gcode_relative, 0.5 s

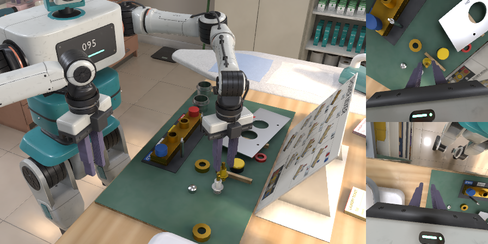R 374 -204 172, 0 0 -100, -20 98 0, 26. L 554 95 68, 0 0 -100, 47 88 0, 32. Base. Camera 944 -594 762, -50 65 -57, 79 62 0

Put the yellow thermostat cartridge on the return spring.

T2 G91 G1 X0.1 Y-0.2 Z-18.5
